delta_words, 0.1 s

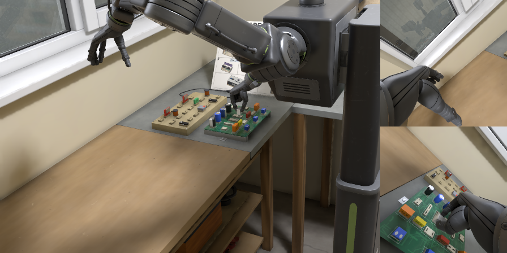R 118 714 1555, 0 100 0, -86 0 51, 2, tips 13 28 104, 13 48 105, 5 38 53, -9 36 47, -18 35 42. L -239 380 1190, 0 100 0, 86 0 -51, 81, tips 13 10 103, 18 -89 104, 3 -90 105, -11 -90 102, -24 -88 86. Base. Camera 796, -4 44 90, 100 9 0

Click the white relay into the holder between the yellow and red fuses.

R right 16 down 21 near 2 tipaway 0 close 2t501512496i502489496m500500500r500500500l500500500 L left 1 B500500500
